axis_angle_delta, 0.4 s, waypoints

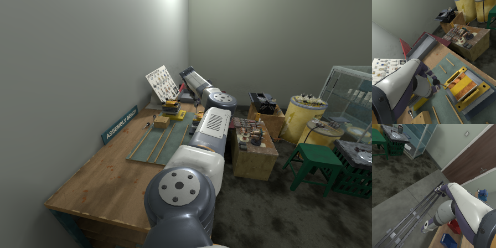R 625 1 272, 0 0 -100, 100 0 0, 96, tips 15 -12 123, 21 106 124, 4 106 125, -13 107 122, -28 104 102. L 228 932 171, -1 4 -100, -50 -86 -3, 6, tips 15 -32 124, 16 -61 126, 6 -45 63, -10 -42 56, -22 -42 51. Base. Head 83 31. Camera 61 89 553, 10 85 -52, 99 -12 0

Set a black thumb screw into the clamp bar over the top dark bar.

left position: -0.1 -0.1 -0.5; rotation: 0.98 0.20 0.00 1.6; gripper: 0.0; thumb: 0.1 -1.2 -0.3; index: 0.2 1.3 -0.4; middle: 0.0 0.0 0.0; ring: 0.0 0.0 0.0; little: 0.1 0.0 0.0
base: 0.0 0.0 0.0
